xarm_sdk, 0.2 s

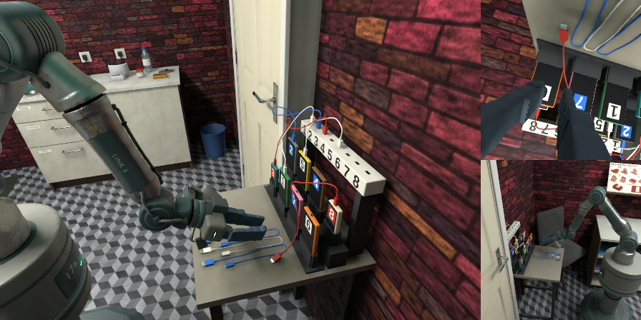R 683 -120 868, 91 0 -42, 1 100 0, 23. Base. Camera 559 -602 1360, 15 84 -52, 97 -22 -6
arm.set_servo_cartesian([683.0, -120.3, 868.4, 179.3, 65.0, 179.0])
arm.set_gripper_position(220)
base.move(0.0, 0.0, 0.0)

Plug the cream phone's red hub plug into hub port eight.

arm.set_servo_cartesian([686.3, -122.8, 864.7, 186.5, 60.8, 184.9])
base.move(0.1, 0.1, 0.0)
